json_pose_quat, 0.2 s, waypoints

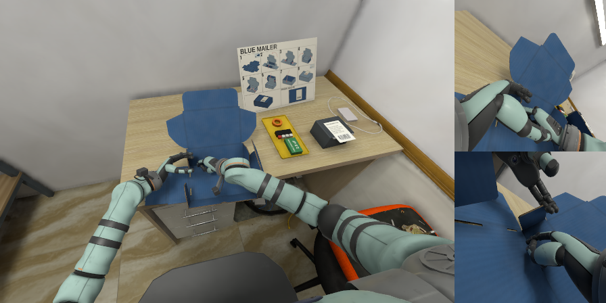R 496 -34 1, 20 13 -97, 84 50 24, 0, tips 27 66 80, 29 82 104, 4 34 53. L 478 24 103, -2 -100 -4, -96 1 28, 65, tips 13 2 104, 18 -79 105, 8 -71 105. Base. Head -12 47. Camera 112 -17 622, 59 -14 -79, -21 -98 2
{"right": {"position": [0.496, -0.034, 0.001], "rotation": [0.055, 0.491, 0.863, 0.108], "gripper": 0.000, "thumb": [0.027, 0.066, 0.080], "index": [0.029, 0.082, 0.104], "middle": [0.004, 0.034, 0.053]}, "left": {"position": [0.478, 0.024, 0.103], "rotation": [0.560, 0.572, -0.438, 0.409], "gripper": 0.065, "thumb": [0.013, 0.002, 0.104], "index": [0.018, -0.079, 0.105], "middle": [0.008, -0.071, 0.105]}, "base": [0.000, 0.000, 0.000], "head": [-0.209, 0.819]}

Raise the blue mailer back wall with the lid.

{"right": {"position": [0.500, -0.039, -0.018], "rotation": [0.043, 0.500, 0.863, 0.064], "index": [0.019, 0.061, 0.106]}, "left": {"position": [0.472, 0.027, 0.091], "rotation": [0.577, 0.572, -0.432, 0.391], "gripper": 0.063, "index": [0.018, -0.081, 0.105], "middle": [-0.002, -0.067, 0.105]}}
